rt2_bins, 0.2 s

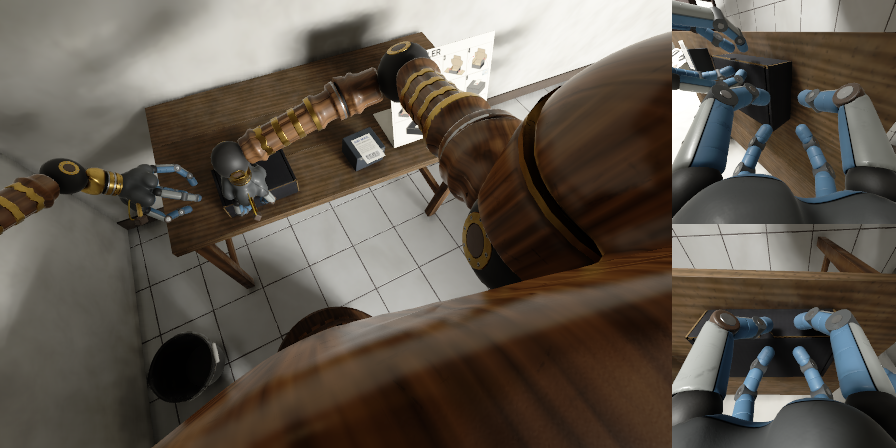R 627 -10 888, 26 -2 -96, 73 66 19, 50, tips 0 -35 179, 37 -4 179, 0 35 179, -35 0 179. L 696 163 922, -4 -64 -77, -67 58 -46, 62, tips 0 41 179, 41 0 179, 0 -41 179, -41 0 179. Base. Camera 91 -27 1681, 36 -20 -91, -47 -88 0

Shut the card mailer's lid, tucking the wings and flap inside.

0 128 128 124 128 128 128 190 128 128 128 128 129 128 128 128 128 128 128 128 128 128 128 128 128 128 174 128 128 128 128 128 128 128 128 128 128 128 128 128 128 128
